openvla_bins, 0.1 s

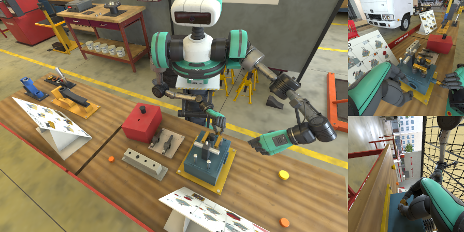R 253 91 946, -2 99 -11, 77 -6 -64, 3, tips 21 33 124, 17 56 124, 7 45 62, -10 43 56, -22 42 50. L 332 100 691, -11 20 97, 93 -32 17, 12, tips 15 -28 124, 15 -66 126, 6 -43 74, -10 -40 66, -22 -39 60. Base. Camera 1647, -10 -68 -73

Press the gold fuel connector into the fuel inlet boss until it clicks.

128 128 128 128 128 128 0 128 128 128 128 128 128 128 128 128 128 128 128 128 128 128 128 128 128 128 128 128 31 128 128 128 128 128 128 128 128 128 128 128 128 128 128 128 128 128 128
